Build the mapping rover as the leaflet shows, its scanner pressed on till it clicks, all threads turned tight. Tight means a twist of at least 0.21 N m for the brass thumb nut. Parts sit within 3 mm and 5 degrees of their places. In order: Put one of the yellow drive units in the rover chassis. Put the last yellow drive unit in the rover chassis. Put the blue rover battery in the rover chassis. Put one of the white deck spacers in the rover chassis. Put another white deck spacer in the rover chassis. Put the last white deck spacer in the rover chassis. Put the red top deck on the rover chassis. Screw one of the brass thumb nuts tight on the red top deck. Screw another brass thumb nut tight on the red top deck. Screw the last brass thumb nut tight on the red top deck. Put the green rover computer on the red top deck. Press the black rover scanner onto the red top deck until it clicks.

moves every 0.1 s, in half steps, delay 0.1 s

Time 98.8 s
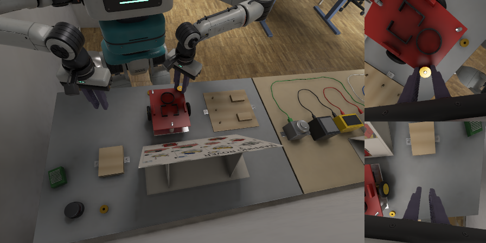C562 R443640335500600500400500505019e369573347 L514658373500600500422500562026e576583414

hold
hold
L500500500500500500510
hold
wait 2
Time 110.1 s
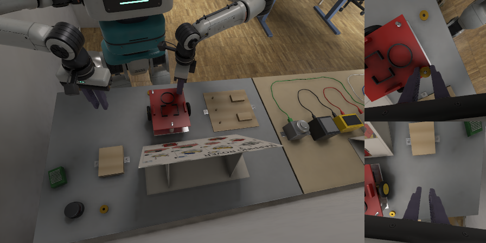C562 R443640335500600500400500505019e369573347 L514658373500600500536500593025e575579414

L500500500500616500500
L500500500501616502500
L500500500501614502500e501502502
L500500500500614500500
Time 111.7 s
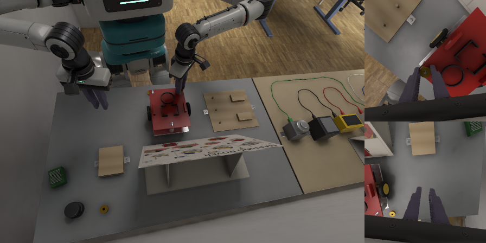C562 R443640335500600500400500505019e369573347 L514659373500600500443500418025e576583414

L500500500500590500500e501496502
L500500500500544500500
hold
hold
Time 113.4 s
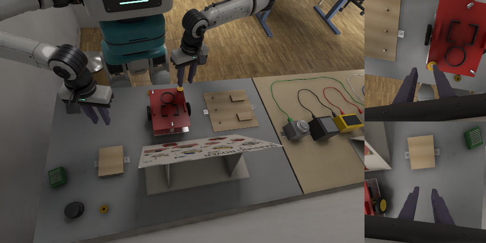C562 R445650318499600494400500506030e374578344 L522647378500600499415500447038e583578427

R508528389484502501500e540506484 L583472549501470502500
R509526386484500501505 L584476551502470499500
R507528387484500501500 L584480551502470499500
R507528387484500501505 L583482549502470499500
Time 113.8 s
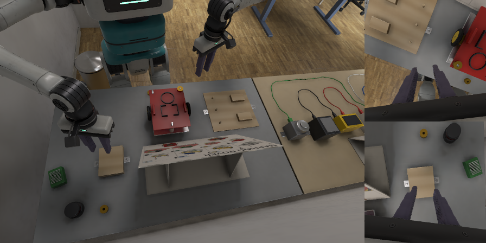C562 R447656294498599484400500507040e384581341 L540641389500600500429499429038e590579449

R508528389484500501500 L583486549502470499500e509508593
R510528388484502501505 L578492545502472499500
R509532390484502501500 L563502536502478499500
R509536398484500501500 L544510524502484499500
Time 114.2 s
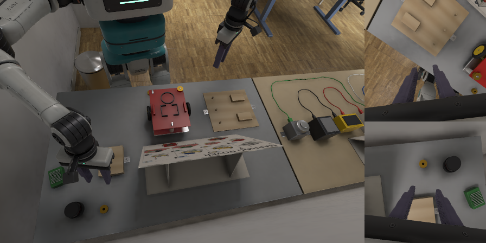C562 R448663270497596474400499508050e398587338 L558639399499600500446499416038e591582468

R506540419487500501500 L522510512
R504538446490500499500 L508504505501498497500
R504522472
R503506489496500500503
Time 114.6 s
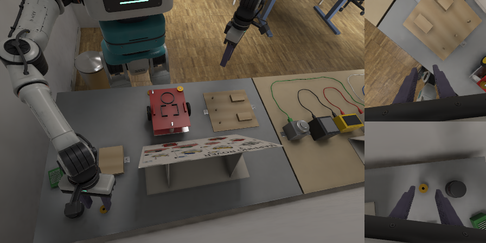C562 R449671255497594467400500508050e410594339 L562640402500600500451500413038e591583470

hold
hold
hold
hold
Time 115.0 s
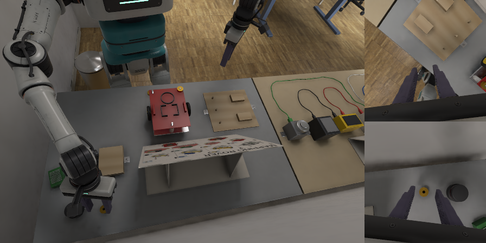C562 R450671254497594466400500508053e410594339 L562640402500600500451500413038e591583470

hold
hold
R502516499
R503532501
R503540501
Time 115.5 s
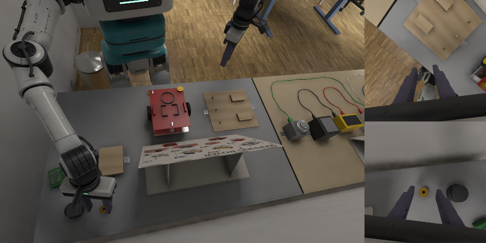C562 R450673254497594466400500508053e411596339 L562640402500600500451500413038e591583470

R502536499
R500530500
R502520499
R500512500
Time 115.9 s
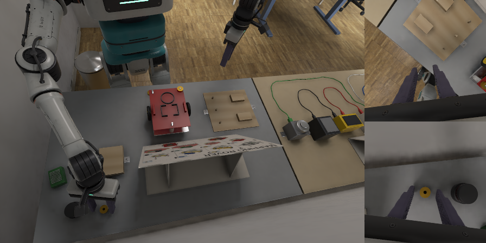C562 R450680254497594466400500508053e414600340 L562640402500600500451500413038e591583470

hold
hold
R499498498500500500460
R500498500500500500460
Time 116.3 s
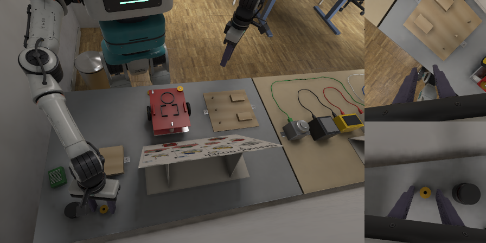C562 R450681254497594466400500508053e414600340 L562640402500600500451500413038e591583470

R500500500500500500460
hold
R500500500500500500460
R501500502500500500473
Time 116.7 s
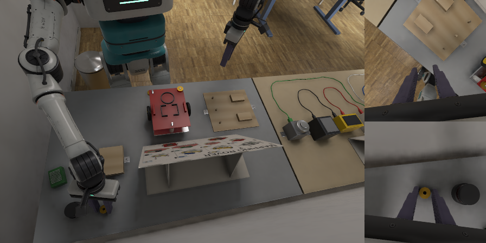C562 R450681254497594466400500508027e414600340 L562640402500600500451500413038e591583470

hold
hold
hold
hold
R500476504
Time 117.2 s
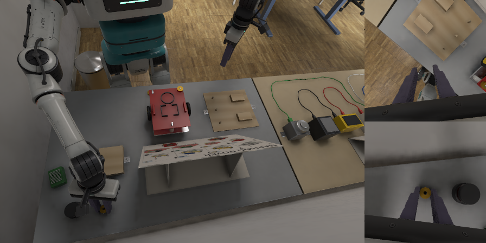C562 R450681254497594466400500508027e414600340 L562640402500600500451500413038e591583470

R499452513500498500500
R497442533502494499500
R496446557502490499500
R496448576500486500500
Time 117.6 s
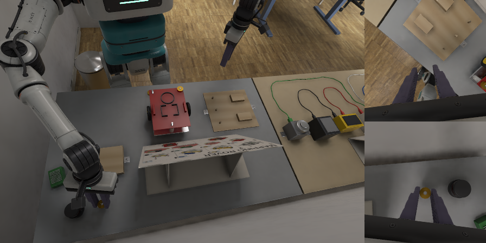C562 R450670261499594465400500503027e400591338 L562640402500600500451500413038e591583470

R500452590502482499500
R506456596503480501500
R512458599503480501500e447462514
R522462599503478501500
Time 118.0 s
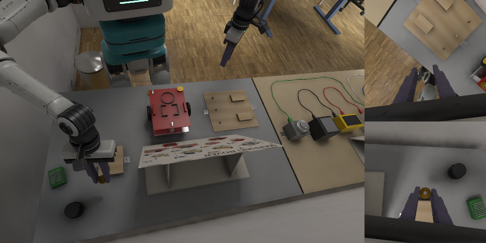C562 R451660281504594465401500489027e384582341 L562640402500600500451500413038e591584470

R530464600503478501500
R539466596503476501500
R549470592503474501500
R560472585502476499500
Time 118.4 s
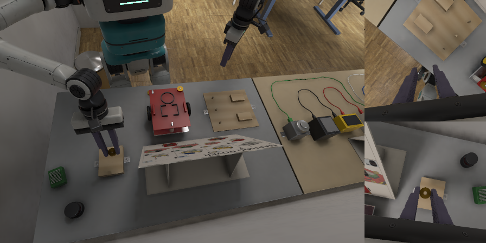C562 R459653302510594467404500471027e380577342 L562640402500600500451500413038e591584470

R572474580502476499500
R581478572501474502500
R587482563501474502500
R593484555502476499500e573482492
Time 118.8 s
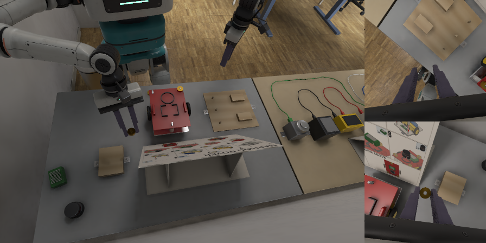C562 R476648318515594469411499454027e391574340 L562640402500600500451500413038e591584470

R598488547501478497500
R600494539499478498500
R601504533500478500500
R589510525500482500500
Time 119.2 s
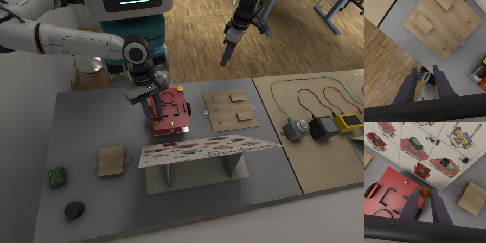C562 R497646328520594473420499440027e410573340 L562640402501600500451500413038e591583470

R564520516499488498500
R538520507
R514510500501498497500
hold
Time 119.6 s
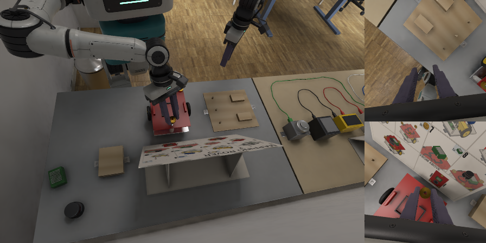C562 R507650330522594474424500435027e418576341 L562640402500600500451500413038e591583470

hold
R498500501
R500510500
R500520500
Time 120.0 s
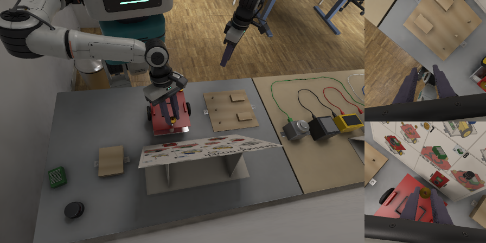C562 R507651330522594474424500435027e418576341 L562640402500600500451500413038e591583470

R500520500
R500512500
R500508500
R500506500
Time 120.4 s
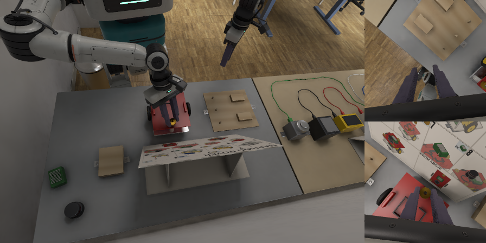C562 R507654330522594474424500435027e418578340 L562640402500600500451500413038e591583470

R500506500
hold
hold
R500500500
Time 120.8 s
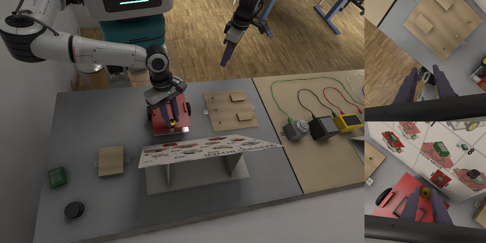C562 R507655330522594474424500435027e418578340 L562640402500600500451500413038e591583470

hold
hold
R500506500
R500512500
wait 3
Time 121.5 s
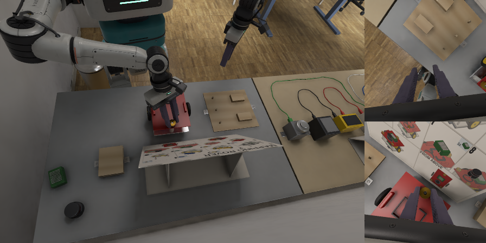C562 R507656330522594474424500435027e418579340 L562640402500600500451500413038e591583470

R500504500500500500510
R500504500500500500509
hold
hold
R500500500507484507500
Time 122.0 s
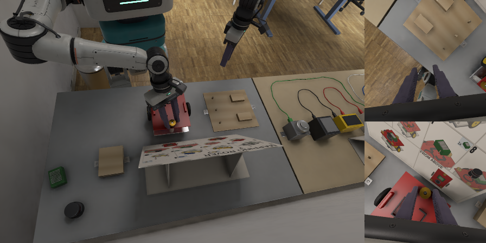C562 R507657330522594474424500435037e418579340 L562640402500600500451500413038e591583470

R501502502518458522500
R499504503526442533500
R498504504526436538500
R497502502519448530464
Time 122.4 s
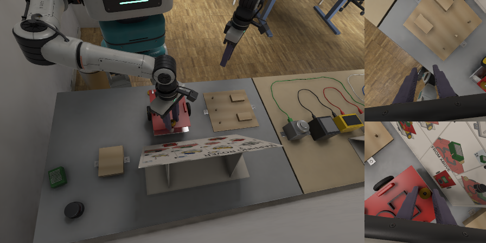C562 R507657330509599493448499415036e424581341 L562640402501600500451500413038e591583470

R498500501507474515500
hold
hold
R500502500500526500500
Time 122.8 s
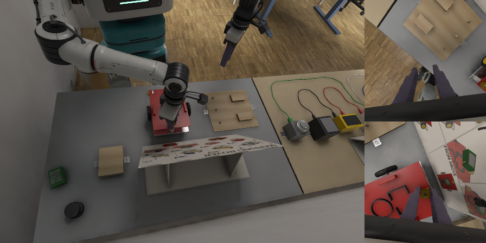C562 R507657330500600500464500407025e433583345 L562640402500600500451500413038e591583470

R500502500500572500500
R500502500500602500500
R500502500500612500500
R500502500500614500500
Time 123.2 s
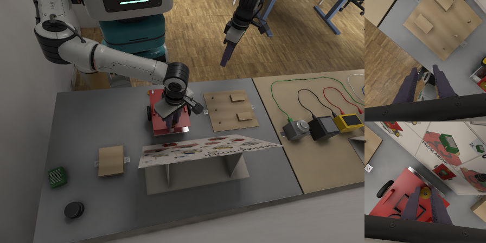C562 R507657330500600500414500449025e433582345 L562640402500600500451500413038e591583470

R500502500501614502500
R500502500501614502500
R500502500500614500500e501490502
R500502500500612500500
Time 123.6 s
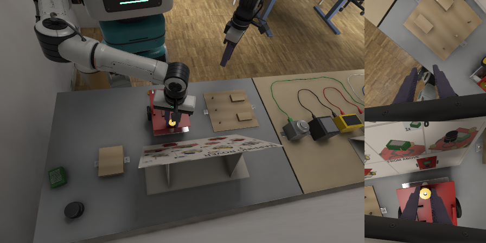C562 R507657330500600500405500533025e433580345 L562640402500600500451500413038e591583470

R500502500501612502500
R500502500500614500500
R498502501500614500500e504486502
R498502501502614499500
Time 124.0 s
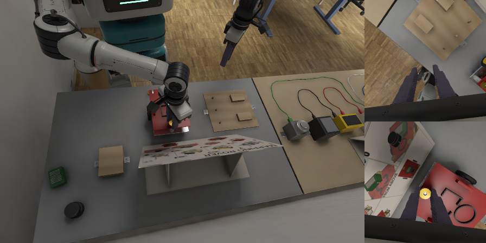C562 R507657330500600500463500593025e434578346 L562640402500600500451500413038e591583470

R498502501500612500500
R498502501501612502500
R498502501503614501500
R498502501500614500500
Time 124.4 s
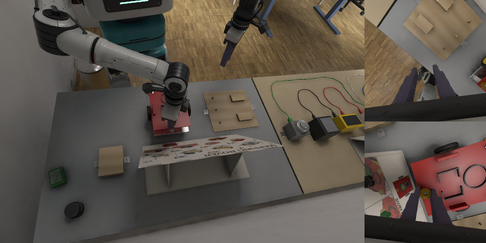C562 R507657330500600500536500593025e434577346 L562640402500600500451500413038e591583470

R498502501500614500500
R498502501503614501500
R498502501503614501500e509484506
R498502501500612500500
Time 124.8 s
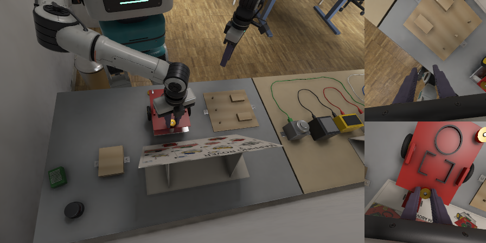C562 R507658330500600500597500523025e435573347 L562640402500600500451500413038e591583470

R498502501500612500500
R498502501500614500500
R498502501501614502500
R498502501501614502500
